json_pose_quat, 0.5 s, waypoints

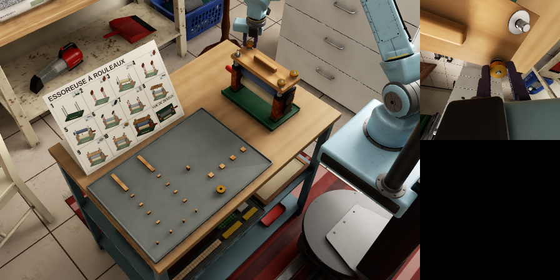R 596 100 209, 0 0 -100, 86 51 0, 26. Base. Camera -169 1056 1168, 45 -43 -78, -69 -72 0
{"arm": {"position": [0.596, 0.100, 0.209], "rotation": [0.001, -0.497, -0.868, -0.002], "gripper": 0.026}, "base": [0.000, 0.000, 0.000]}

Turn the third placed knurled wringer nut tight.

{"arm": {"position": [0.597, 0.113, 0.209], "rotation": [0.000, -0.869, -0.495, 0.000], "gripper": 0.000}, "base": [0.000, 0.001, 0.000]}
